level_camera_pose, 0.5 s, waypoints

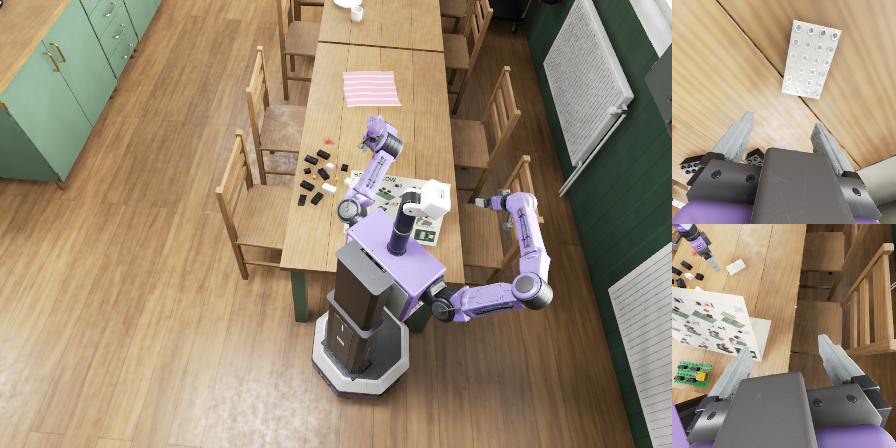R 654 1339 1001, -14 76 63, 98 0 21, 94. L 236 1616 1464, -1 100 0, 55 0 -83, 83. Base. Camera 2431, 3 84 55, 100 -4 0
R663835500486576563598500521094 L559904616499600500555500417083 B500500500

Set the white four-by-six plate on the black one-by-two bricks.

R663835500487576563598500521094 L579906623500600500554500416083
